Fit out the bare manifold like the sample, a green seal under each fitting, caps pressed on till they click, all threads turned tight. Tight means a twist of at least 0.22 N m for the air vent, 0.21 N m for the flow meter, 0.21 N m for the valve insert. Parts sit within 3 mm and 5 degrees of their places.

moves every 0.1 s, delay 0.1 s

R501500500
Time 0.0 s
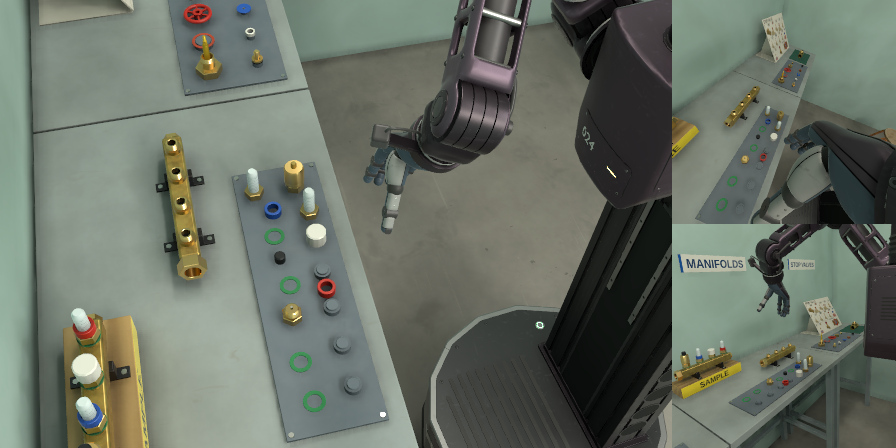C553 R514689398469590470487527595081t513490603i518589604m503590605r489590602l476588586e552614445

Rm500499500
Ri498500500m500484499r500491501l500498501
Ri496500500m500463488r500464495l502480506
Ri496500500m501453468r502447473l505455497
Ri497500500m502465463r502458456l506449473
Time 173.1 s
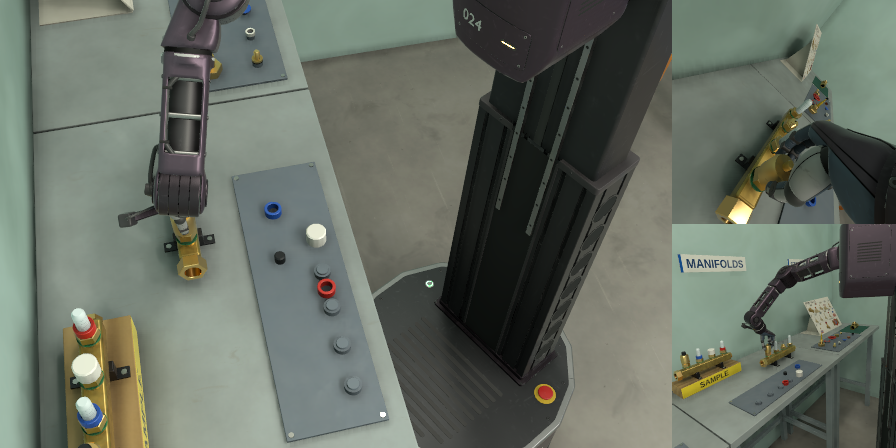C553 R443749437500600500476500597028t512519604i520559605m504559605r492536547l482535543e464661461

R501500500500496500500t500498500i500502500m500502500e500496498
R501500500500490500500t500496500i500504500m500504500
R500500499500472500500t500495500i500506500m500506500r500500501l500500501
R501499499500455501500t500496500i500504500r500497503l501497503
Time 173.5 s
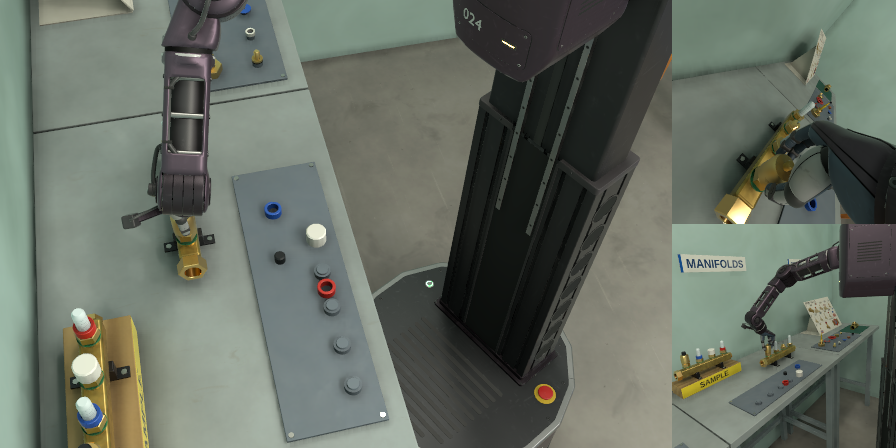C553 R443749437501600500464500593034t512515604i520563605m504563605r492536547l482535543e463658462

R502499501500446500500t501498500m501502500r500499505l500499503e490488522
R503499501500444500500t501500500r500499503l501498503e489498537
R502499500500444500500r500500502l500500504e490507551
R501499499499444500500r500500502e494512557
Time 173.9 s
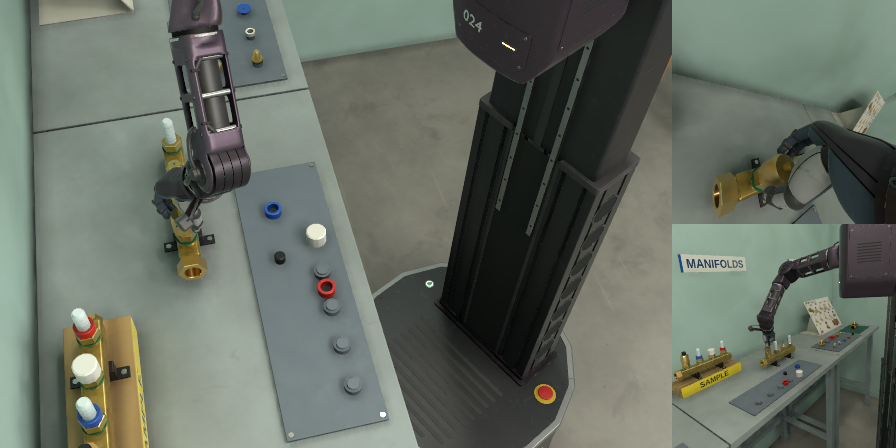C553 R443749437501600501409501541040t513513604i520566605m505566605r492534551l482533546e459657476

R501500499499444500500r500500502e499514561
R501499500499444501500r500500502l500500501e503510559
R501499501499444501500r500500502e504502549
R500499501499443500500l501500501e504496538
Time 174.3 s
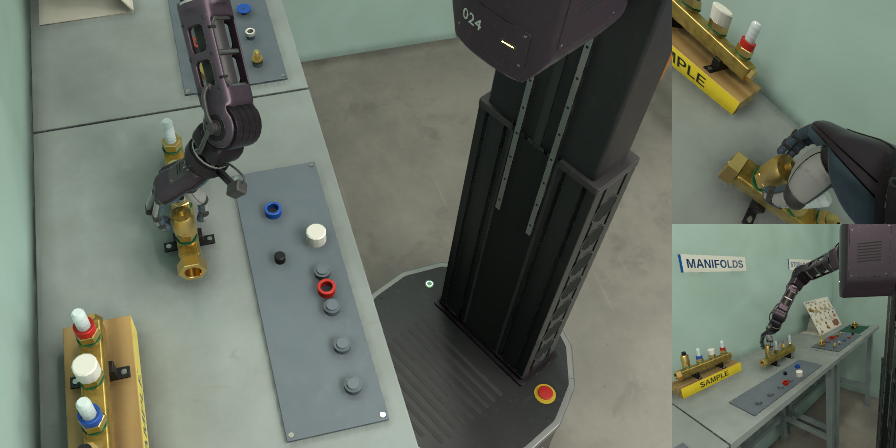C553 R443749437501600501404501471040t513513604i520566605m505566605r492534554l482533549e459660493

R500499500499443500500
R500499500499443500500r500500501
R499499499499444500500
R498499499499444500500e494485472
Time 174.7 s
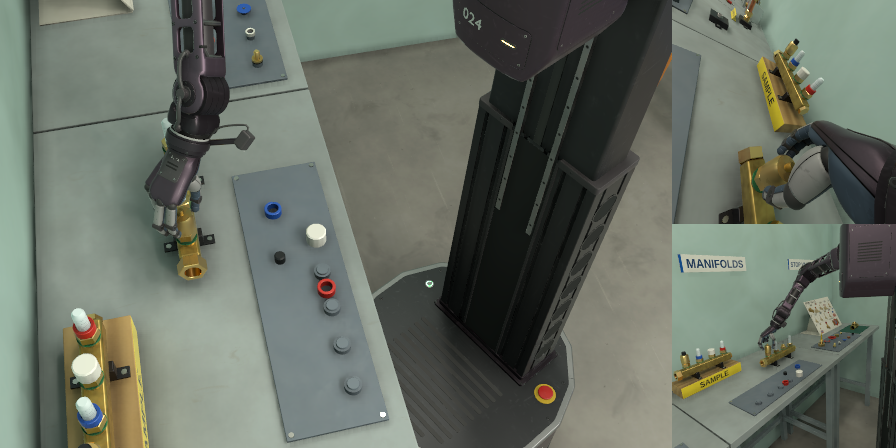C553 R444749437500600501466500406040t513513604i520566605m505566605r492534555l483533550e458654500

R499498499499443500500e497499473
R501499501501443500500e501514479
R501499501501444500500e504525479
R501500502501445500500e506530472
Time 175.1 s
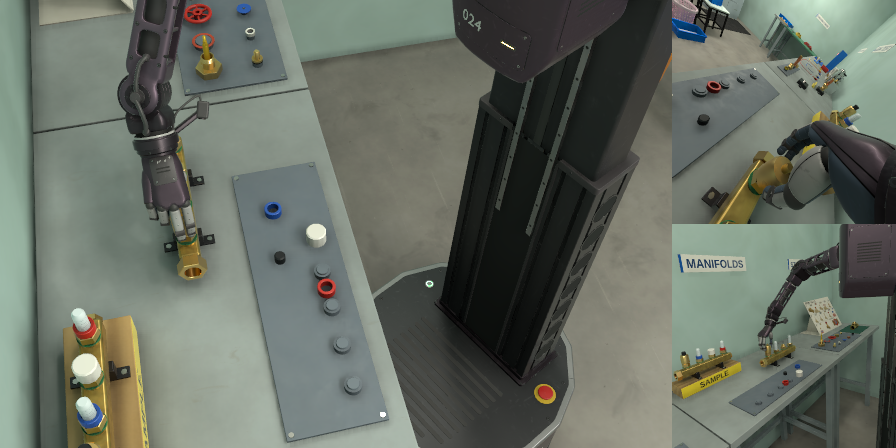C553 R443749436499600499547500412040t513513605i520566605m505566605r492534556l483533550e458658489

R501500502501445500500
R502500501501447500500
R502499499500466500500
R502498499500486500500
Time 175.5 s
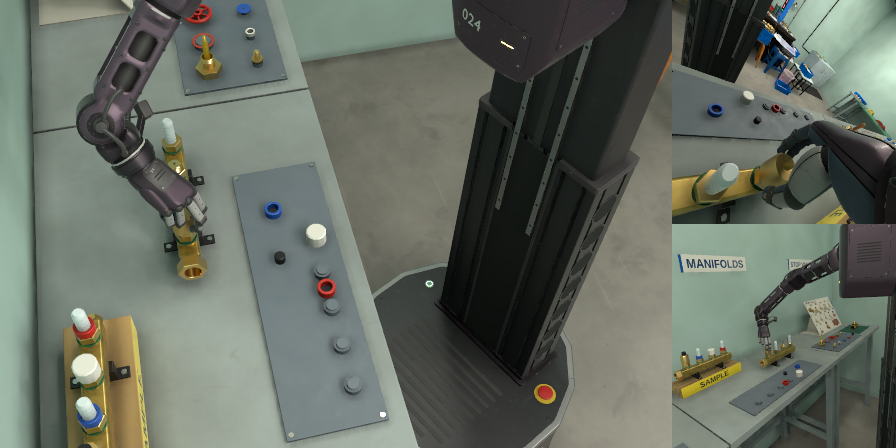C553 R443749437499600500592500461040t513513605i520566605m505566605r492534556l483533550e461666477

hold
R502499500
hold
hold
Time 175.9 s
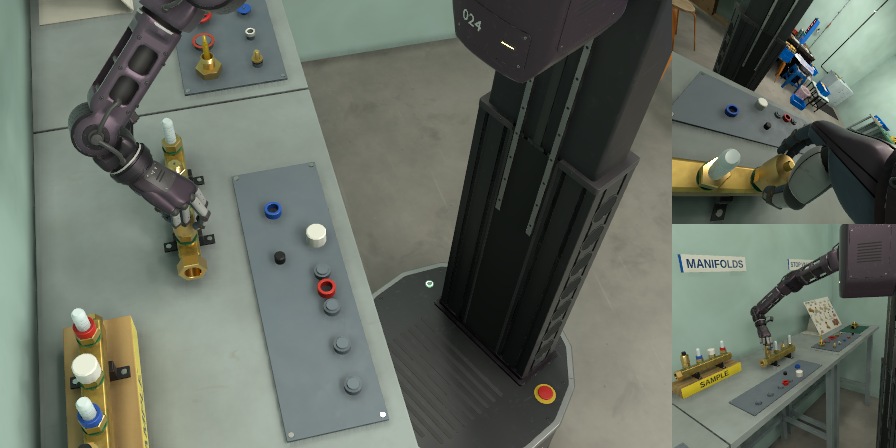C553 R443749437500600499596500473040t513513605i520566605m505566605r492534556l483533550e462667473

hold
R503499499
hold
hold
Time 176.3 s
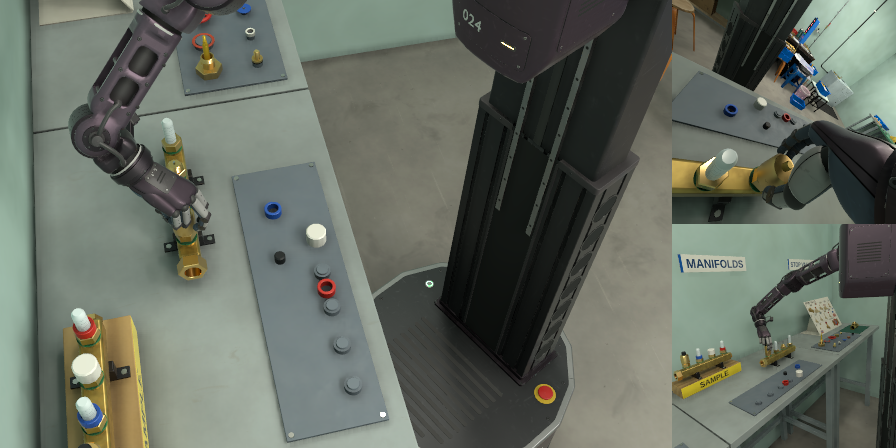C553 R443749437500600500596500473040t513513605i520566605m505566605r492534556l483533550e462667473

R501500500
hold
R502499500500501500500t500505500i500495500m500495500
R502499500500502500500
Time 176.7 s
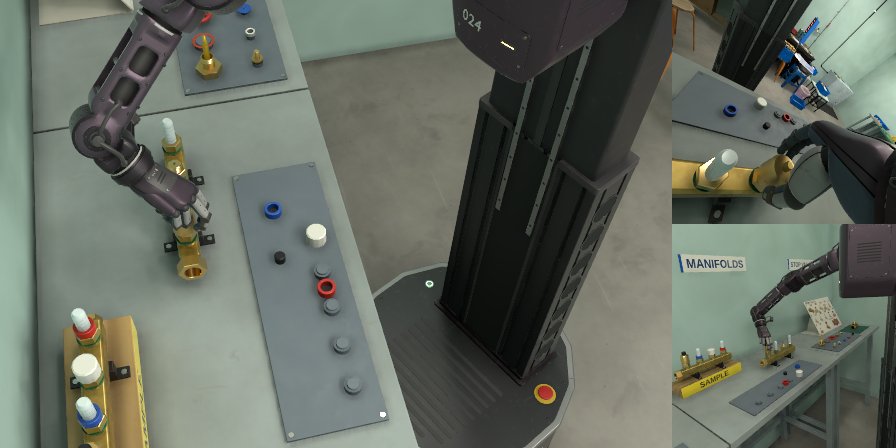C553 R443749437500600500596500473040t513513605i520566605m505566605r492534556l483533550e462667473

R501499500500502500500t500505500i500495500m500495500
R502500500500502500500t500499500i500494500m500495500
R502500500500502500500i500494500m500495500
R502499500500503500500t500502500i500499500m500499500
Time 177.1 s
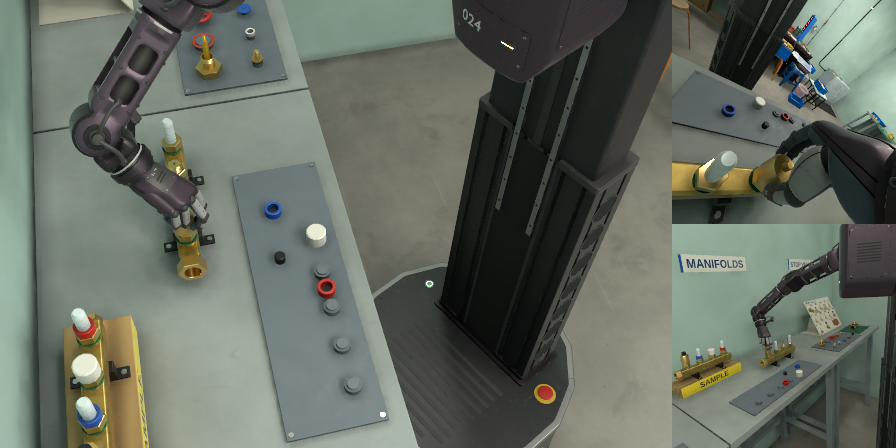C553 R443749437500600500595500470032t513515605i520559606m505559605r492534556l483533550e462667474

Rt501511498i499498499m500498499r500500499l500500499
R500500500500502500500t501518496i499495498m500496498r500500497l500500498
R501500500500514500500t502521495i499492498m500492497
R502499499500536500500t502518496i499491498r500500497l500500498
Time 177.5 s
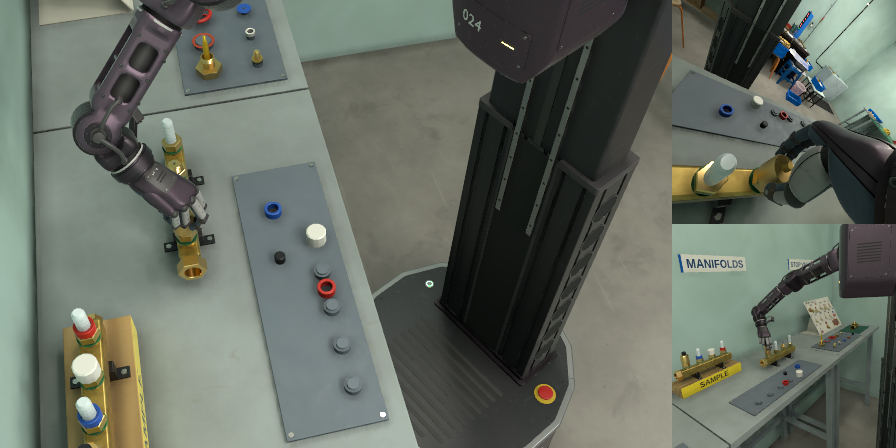C553 R443749437500600500594500465029t513518604i520559605m505559605r492534554l482533549e461666477

R502499499500551500500t502518496i499490498m499491497l500500498
R502499500500557500500r500500498
R502499499500558500500r500500498l500500498
R502499499500558500500
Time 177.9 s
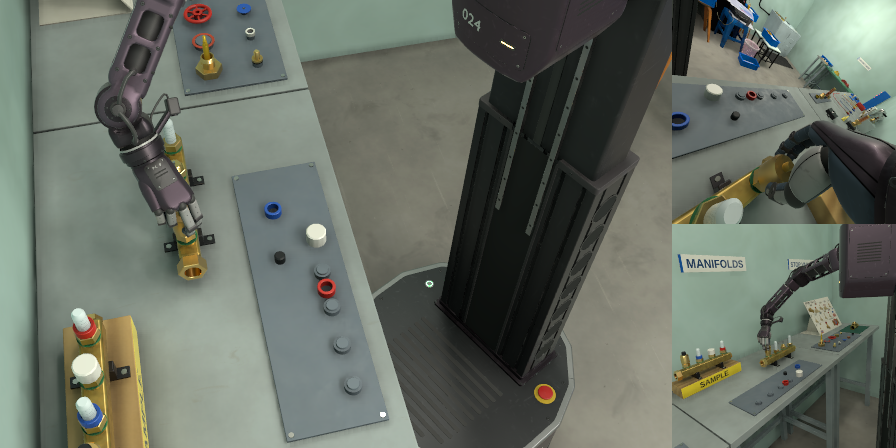C553 R443749437500600500547500412028t511518604i521558605m505559605r492534551l482533546e458659495

R503499498500558500500t504519496i498492498r500500498l500501498
R502499497499557500500
R502498498499558501500e499494497
R501499498500558501500t506520495r500501499l500501499e502511504
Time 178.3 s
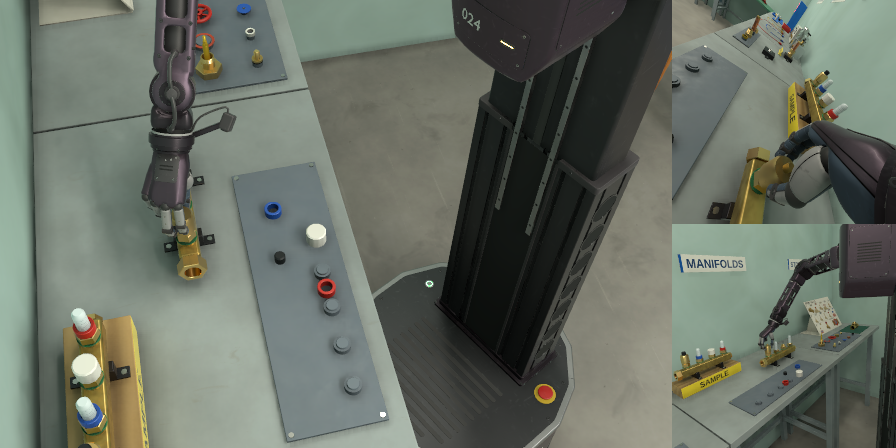C553 R443749436501600500475500403028t510517604i520557605m504558605r492533549l482534544e458652497

R502500499502557500500e505527505
R502499500501556500500
R502499500501557499500t507519495r499501499l500500499
R502500498500558500500e502517467
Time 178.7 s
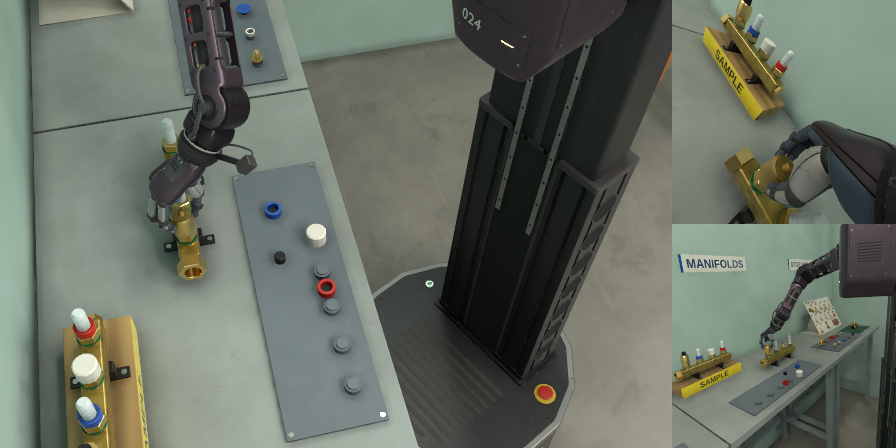C553 R443749437500600500411500454028t511518604i520558605m504559605r492534548l482535544e459660498

R502500498501558500500t504518495i499490497e502511458
R502500498501557500500e502501453
R502500498501558500500e503491447
R502500498501557500500e506488447
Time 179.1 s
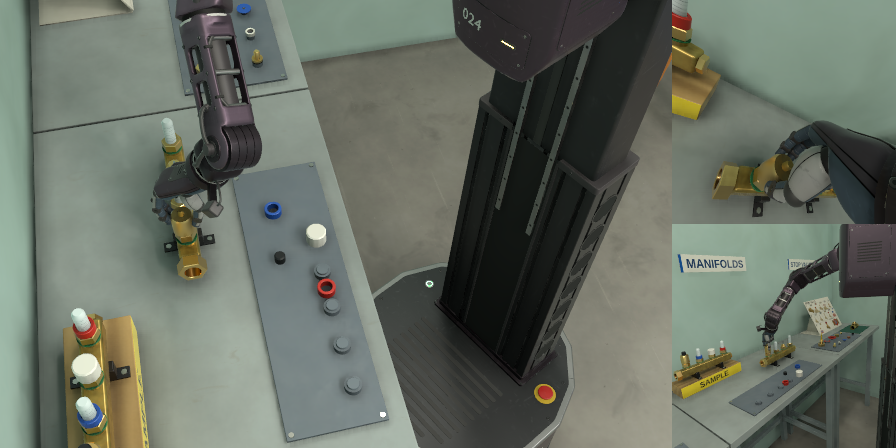C553 R443749437501600500406501535028t514518604i520559605m504559605r491535547l482535543e460664482

R501499498500557500500e509491453
R501499498500558500500t501517495r500501499e512494460
R501499498500545501500e510499471
R501499497500523501500
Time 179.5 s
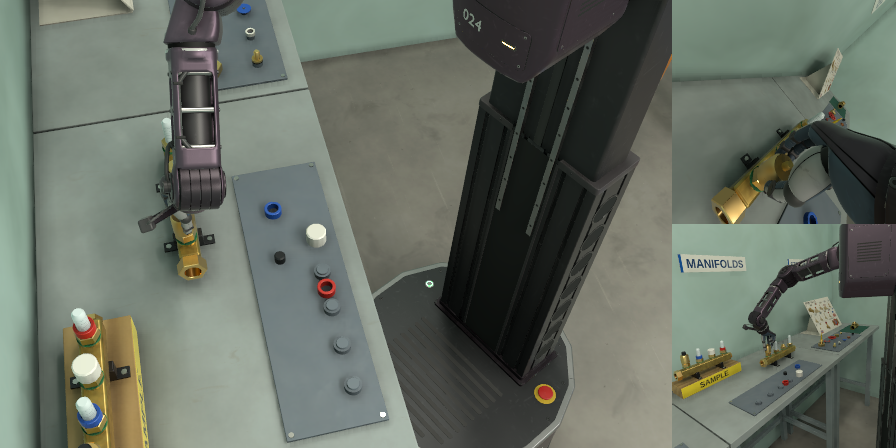C553 R443749437501600500463500593028t514518604i521559605m504558605r491535547l482535543e463660463

hold
hold
Rt502513497i498492498m501494498
R501499499500498500500t501504499i499497499m500498499
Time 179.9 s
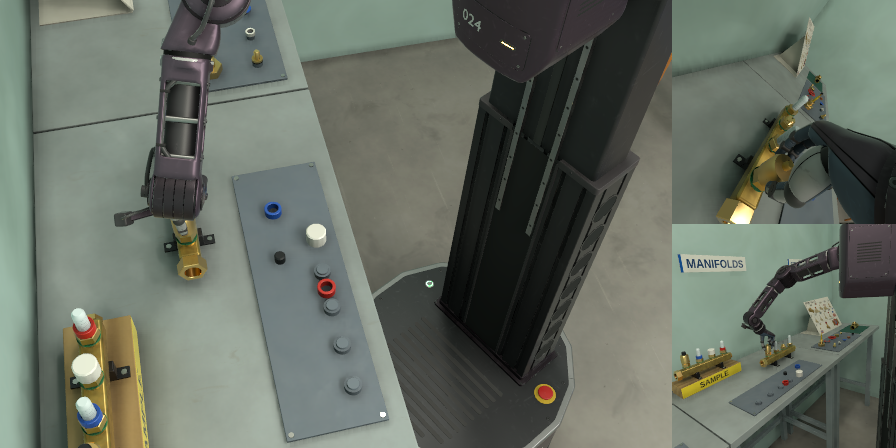C553 R443749437500600500483500598028t513518604i521559605m504559605r491536547l482535543e465661459

R501499499500495500500t500499500i500501500m500501500
R501499499499490500500t500497500i500503500m499503500
R501499499499472500500t500495500i500504500m500504500
R501499499500454500500i500503500m500503500e494481507
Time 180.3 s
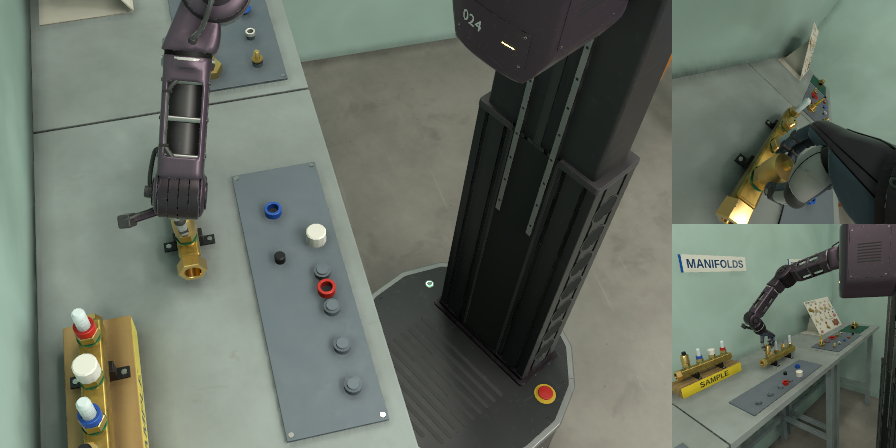C553 R443749437500600500476500597032t513517604i520562605m504561605r491536547l482535543e464660460

R502500500500444500500m500502500e491486518
R503500500500443499500t500499500m500502500r500499503l500499503e489499534
R503500500500442499500i500501500m501501500e488507551
R501499500499443500500r500499506l501498505e492512557
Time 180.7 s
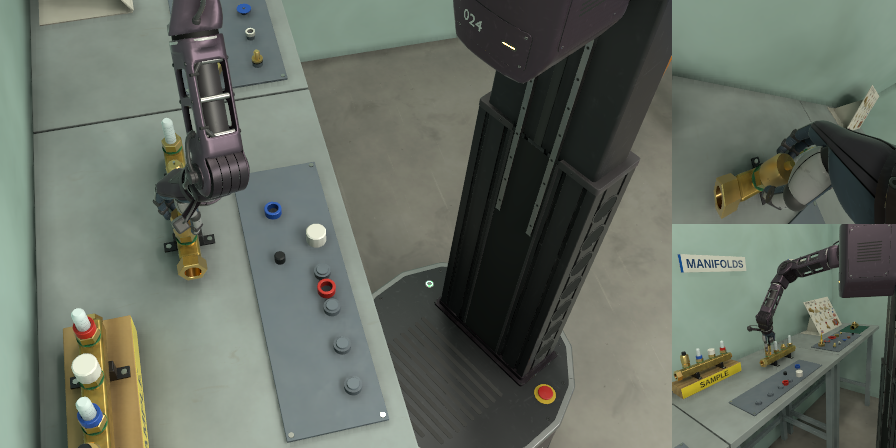C553 R443750436501600501416501555039t513513604i520564605m504565605r491536547l482535543e460655468

R501499500499443501500r500500503e497514561
R501499500499443501500r500500502l500500502e502513563
R501499500499443501500r500500502l500500501
R500499501499442501500l500500502e501489534
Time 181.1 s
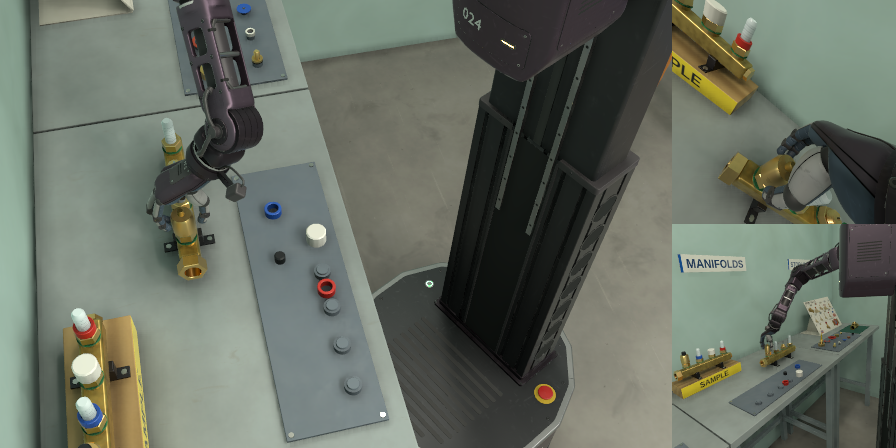C553 R444750436501600501403501475040t513513604i520565605m505565605r492535552l482533548e459660492

R500499500499442500500
R500500501500442500500r500500501
R500499501500442500500
R499499501499442500500r500499501
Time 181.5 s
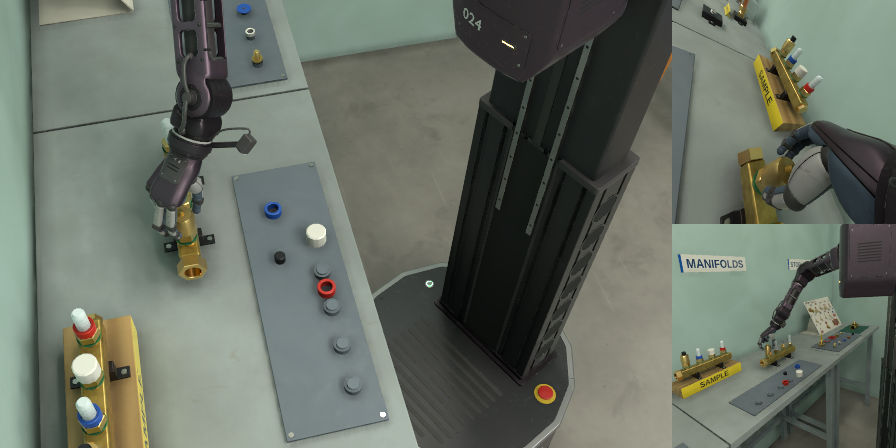C553 R444749436500600501453500412040t513513604i520565605m505565605r492535554l482533550e458655500

R499499500499443500500e499504483
R500499499500442500500e502519484
R501500501501443500500e504528480
R500500502501443500500t499501500
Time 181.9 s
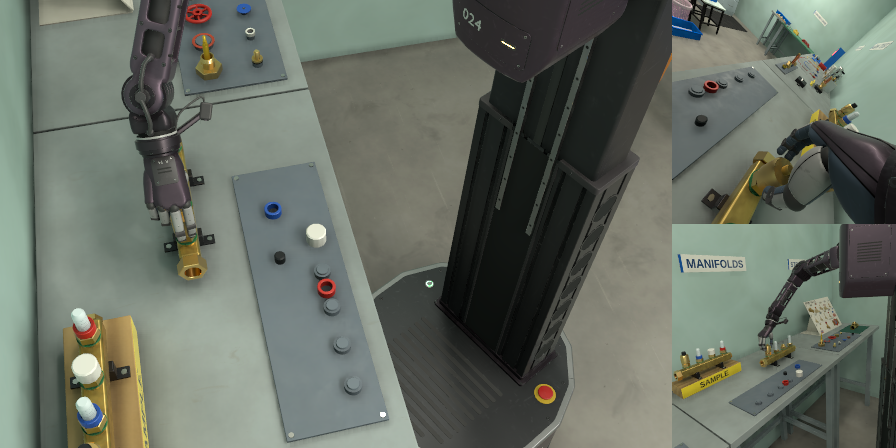C553 R443749436499600499535499406040t513512604i520565605m505565605r492534555l482533550e458656494

R501500502501443500500
R502499500501446500500
R502499499501465499500
hold
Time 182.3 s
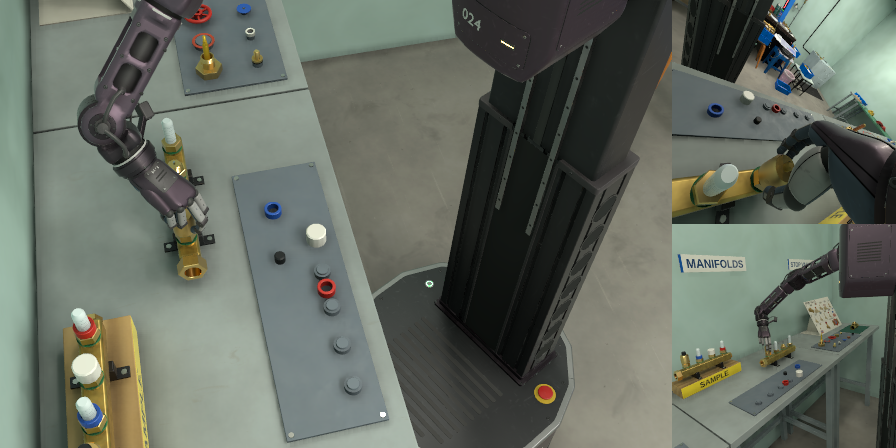C553 R443749437500600500595500468040t512513604i520565605m505565605r492534555l482533550e462667474

R502499500500498500500
hold
hold
hold
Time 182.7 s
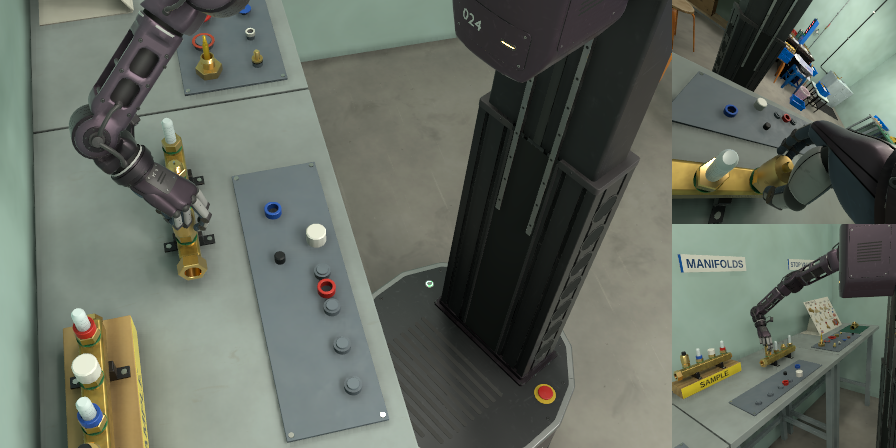C553 R443749437500600500596500473039t512513604i520565605m505565605r492534555l482533550e462668473

hold
R501499500
hold
R501499501
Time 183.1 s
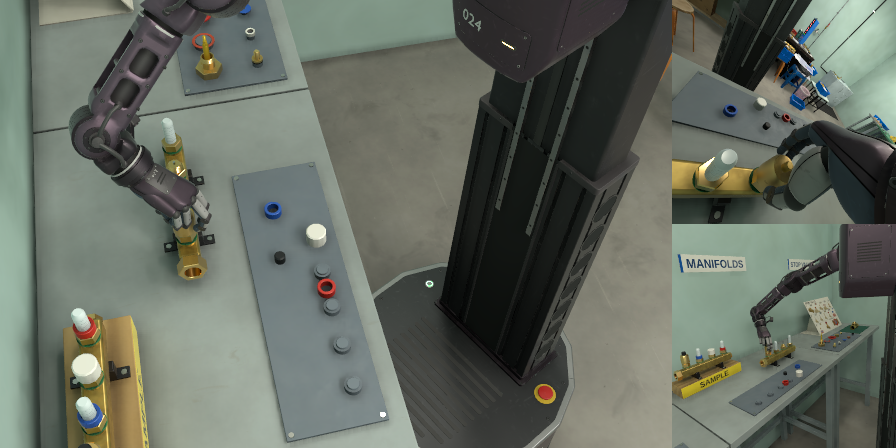C553 R443749437500600500596500473039t512513604i520565605m505565605r492534555l482533550e462668473

hold
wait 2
R501499500500501500500t500505500i499495500m500495500
R501499500500502500500
R502499500500503501500i500495500m500495500
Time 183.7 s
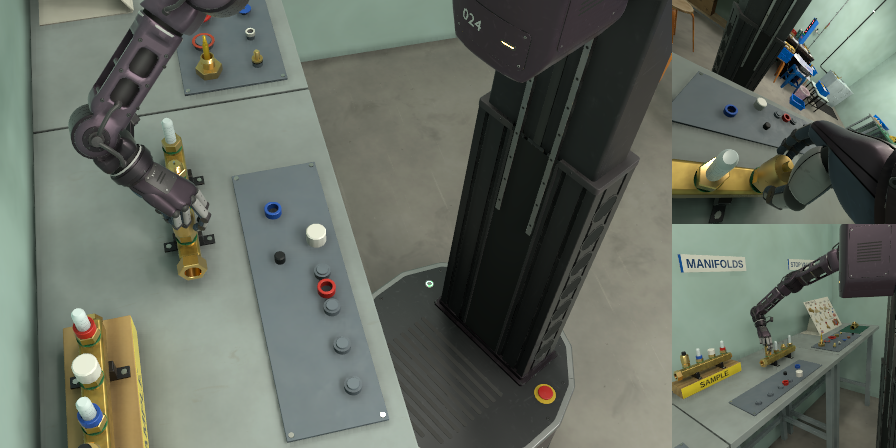C553 R443749437500600500596500472035t512515604i520563605m505563605r492534555l482533550e462668473

Rt500504500i500495500m500495500
R502500500500502500500t500499500i500495500m500499500
R501500500500503500500t500502500i500499500m500499500
R501500500500503500500t501510498i499497499m500496498r500500499l501500499
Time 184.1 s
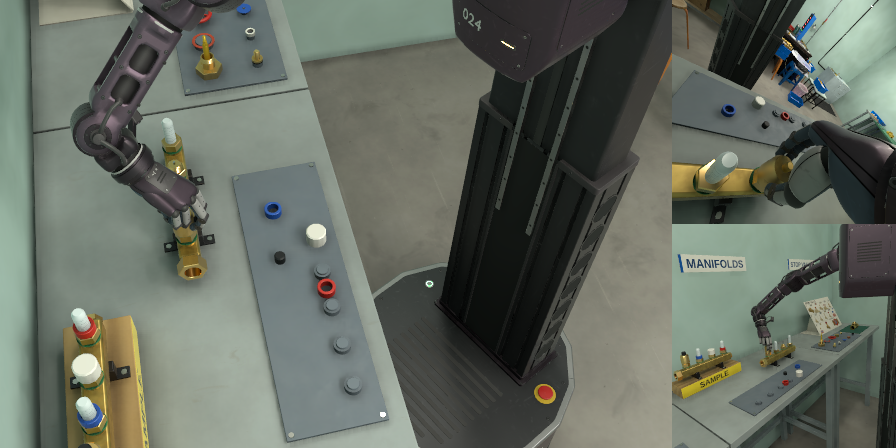C553 R443749437500600500595500468031t512516604i520559606m505560606r492534555l482533550e462667475

R501499500500506500500t502517496i499494498m500493497r500500497l501500498
R501500500500524500500t502518496i499492498m500491497
R502499499500545500500t502518496i499491498m500491497l501500498
R502499500500556500500r500500498l501500498
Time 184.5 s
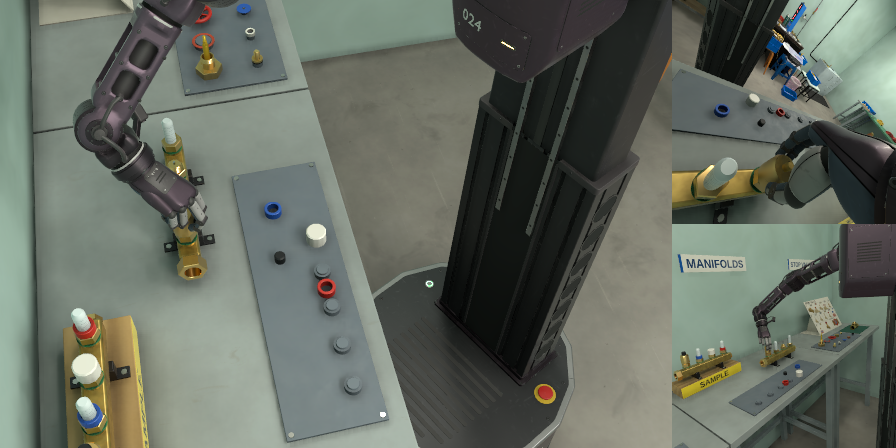C553 R443750437500600500589500454028t512518604i520559605m505559605r492534553l482533548e461665479

R502499499500558500500r500500498
R502499499500558500500r500500498l500500498
R502499498499558500500
R502499498499558500500t504518496r500500498l500500498
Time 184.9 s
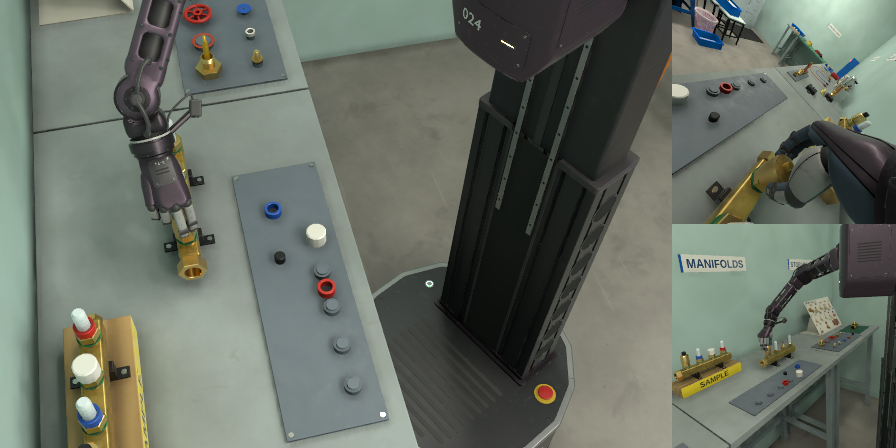C553 R443750437500600501517501401028t511518604i520558605m505559605r492533551l483533546e458656499

R501499498499558500500e497485494
R501499498500558501500e500501498
R502499499501558500500e504520507
R502499500501557500500i499493498r500501499l500501499e505528501
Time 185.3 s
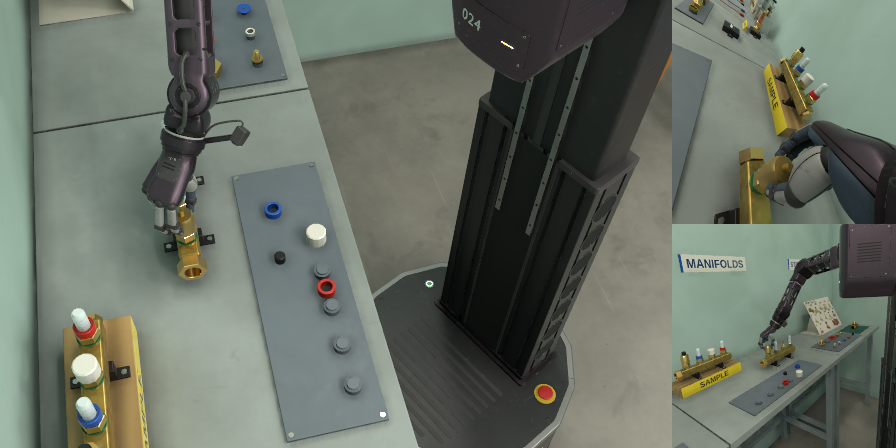C553 R443749436500600499446499416028t511517604i520557605m505558605r492533549l482533544e458653497

R502499500501557500500
R502500499501557500500
R502500499500558500500e502515465
R502500499500558500500r499501499l500501499e502506455
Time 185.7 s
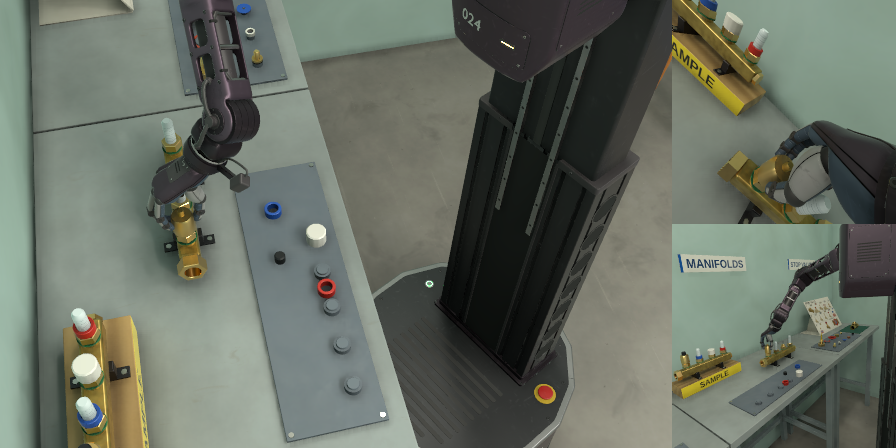C553 R443750437500600500402500483028t512518604i520558605m505559605r492534548l482534543e459663494

R502500499501558500500e503497449
R501500499501559500500e505490445
R501500499501559500500e507488448
R501499499501558500500i498491498r500501500e510493456
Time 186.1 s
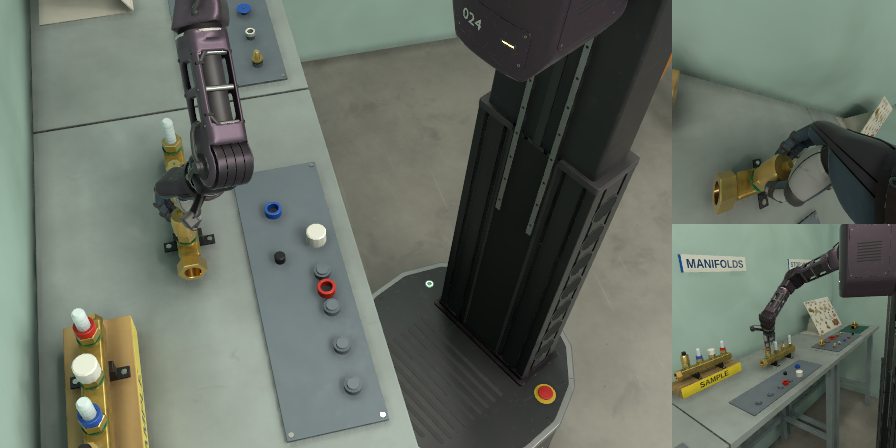C553 R443750437501600500422501562028t513518605i520559605m506559605r491535547l482535543e461662474

R501499499500553500500e511498465
R501499499500534500500
hold
hold
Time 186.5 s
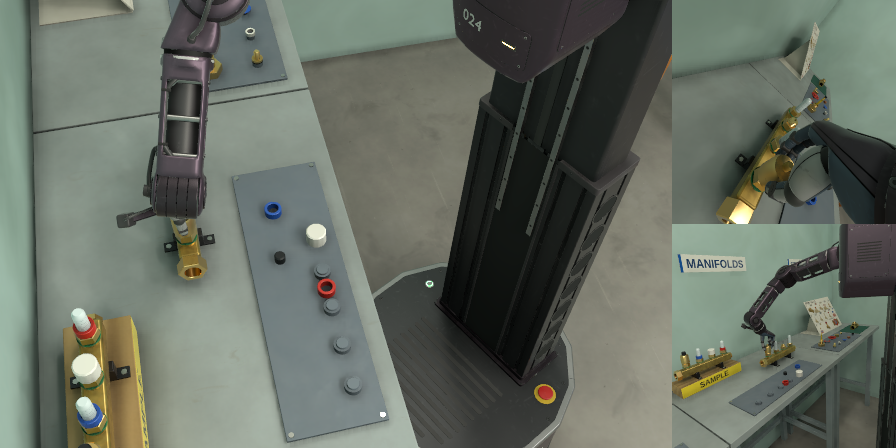C553 R443750437501600500481500598028t513518604i520559605m505559605r491536547l482535543e464661460

hold
Rt501509498i500495499m500495499
R502499499500498500500t499500500i500499500m500499500
R502499499500495500500t500498500i500502500m500502500
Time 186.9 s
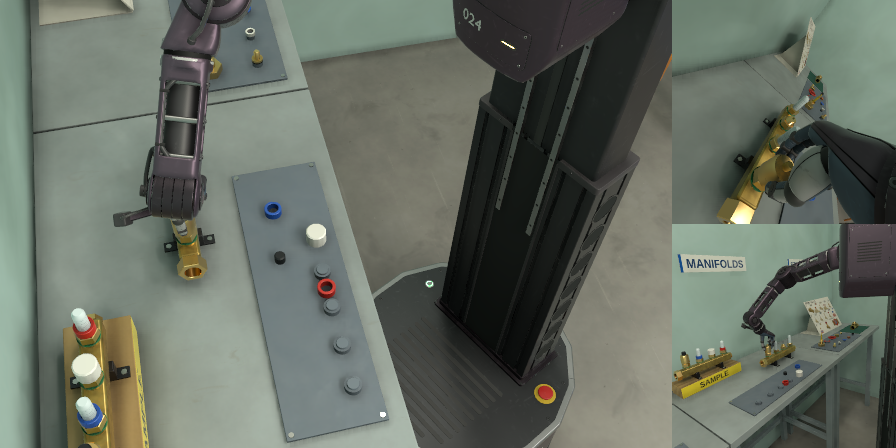C553 R443750437501600500482500598029t513518604i520559605m505560605r491536547l482535543e465661460

R501499499500490500500t500496500i499504500m500504500
R501500499500473501500t500495500i499505500m500505500r500500501l500500501e496488504
R501500500500454501500t500496500i500504500m500505500r500499504l500499504
R502499501500444500500t500498500m500502500r500499503l500499503e490485519
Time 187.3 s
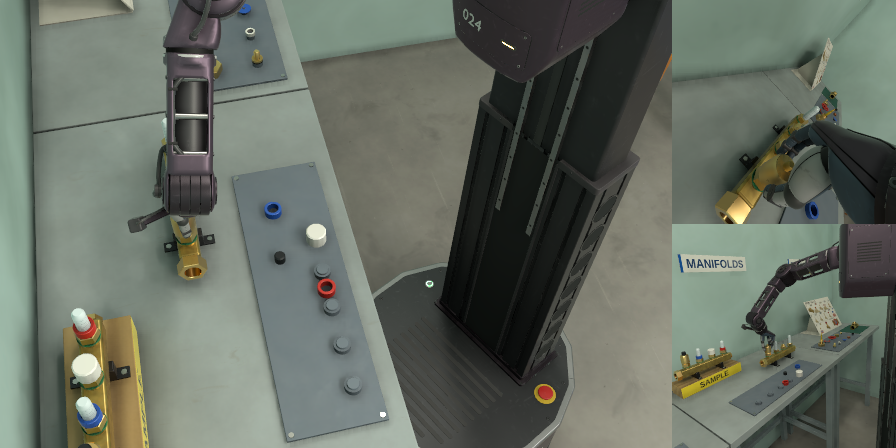C553 R443750437500600500456500590038t513514605i519564606m505565606r491536548l482535543e464659460

R503499500500442499500r500499505l501498503e489497534
R502500500499443499500r500499504l501499504e489506549
R501500499499443500500t500501500r500499504e492511558
R502499499499443501500r500500502e497514561
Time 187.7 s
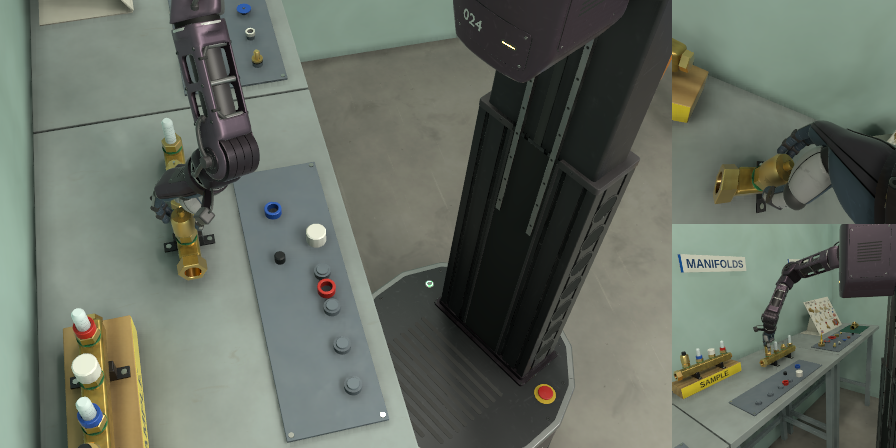C553 R443750437502600501404501527041t513513605i520566606m505566606r492534554l482533548e459656473

R501498500499443501500r500500501l500500501e502512562
R500499501499443501500
R500499501499442501500
R500499500499442500500e499483518
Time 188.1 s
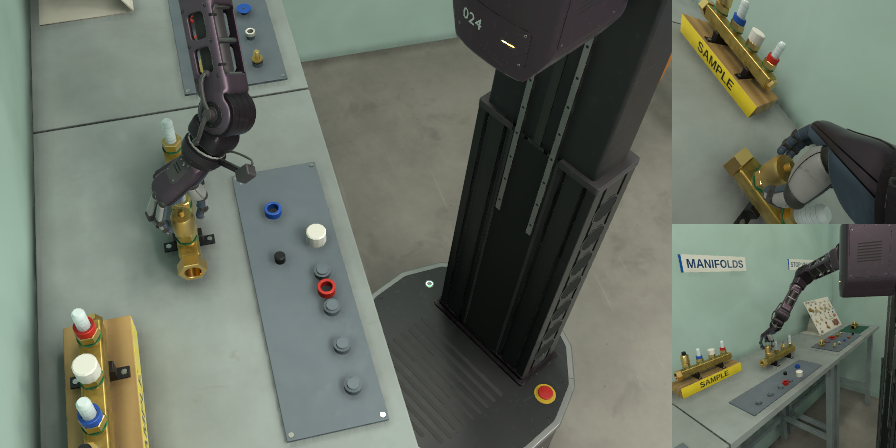C553 R443750437500600501416501446040t513513605i520566606m505566606r492534555l482533550e459660496

R500500500500443500500
R500500500500443500500
R499499500499443500500
R499499500499443500500e499506483
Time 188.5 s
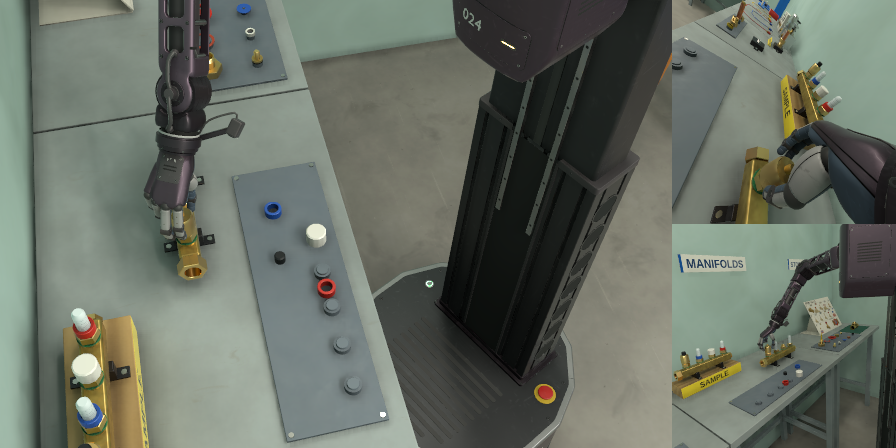C553 R443750436499600500495500400040t513513605i520566606m505566606r492534555l482533550e458653497

R500499500500443500500e502518484
R501500501501444500500e504527479
R501500502501443500500
R502500502501442500500
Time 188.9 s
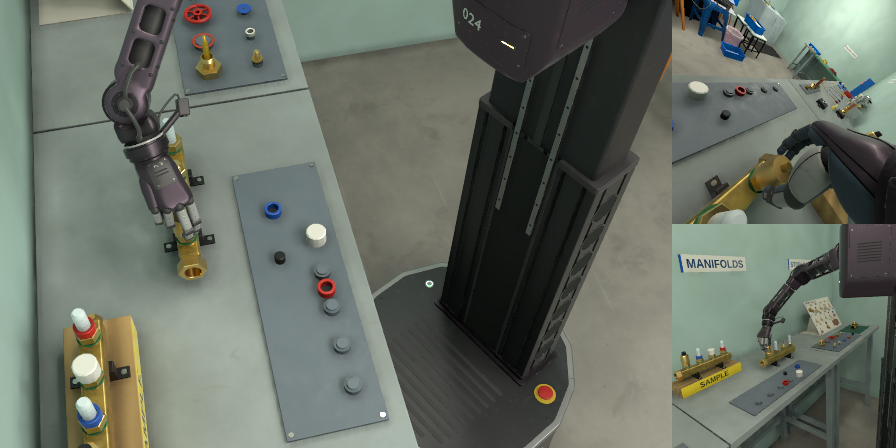C553 R443750437499600499562500422040t513513605i520566606m505566606r492534555l482533550e458659491

R502499500501447500500
R502499499501466499500
R503499499
R502499500500498500500
